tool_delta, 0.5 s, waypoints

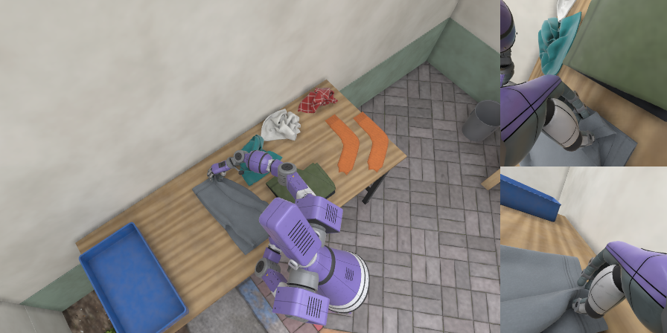R -287 1948 849, -31 92 -24, -94 -34 -8, 22, tips 14 28 124, 21 64 125, 4 64 125, -12 64 122. L 53 1947 638, -27 94 -20, 30 -12 -95, 21, tips 15 -29 124, 21 -64 125, 4 -65 125, -12 -64 122. Base. Camera 1983, -4 90 43, 100 5 0

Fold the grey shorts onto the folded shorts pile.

R502499475500500500514t500492500i500510500m500510500r500510500 L490506476506516500515t500510500i500490500m500490500r500489500 B500500500
